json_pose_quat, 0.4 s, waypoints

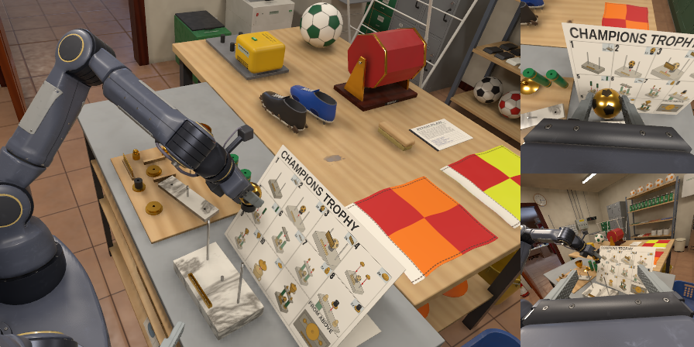R 284 -344 357, 75 66 -7, 65 -75 -12, 110. L 533 -1 240, 63 -1 -78, -1 -100 0, 50. Base. Camera 155 -562 876, 44 62 -65, 86 -50 10
{"right": {"position": [0.284, -0.344, 0.357], "rotation": [0.281, -0.699, -0.216, -0.621], "gripper": 0.110}, "left": {"position": [0.533, -0.001, 0.240], "rotation": [0.004, 0.943, -0.005, 0.333], "gripper": 0.050}, "base": [0.000, 0.000, 0.000]}

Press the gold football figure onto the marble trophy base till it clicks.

{"right": {"rotation": [0.280, -0.699, -0.217, -0.621]}, "left": {"position": [0.481, -0.041, 0.175], "rotation": [0.016, 0.942, -0.043, 0.333], "gripper": 0.040}}
